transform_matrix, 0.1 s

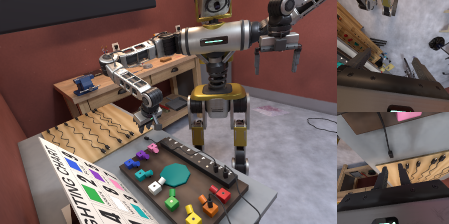R 355 -300 66, -30 -43 -85, 82 -57 0, 28. L 262 219 260, 0 0 -100, 0 100 0, 110. Base. Camera 1038 44 524, -84 -27 -47, -23 96 -15
right matrix: 0.486 0.820 -0.302 0.355 0.697 -0.572 -0.432 -0.300 -0.527 -0.001 -0.850 0.066; gripper: 0.028
left matrix: -1.000 0.000 0.000 0.262 0.000 1.000 0.000 0.219 0.000 0.000 -1.000 0.260; gripper: 0.110
base: 0.000 0.000 0.000

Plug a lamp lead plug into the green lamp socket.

right matrix: 0.482 0.820 -0.308 0.355 0.692 -0.572 -0.440 -0.299 -0.537 -0.001 -0.843 0.061
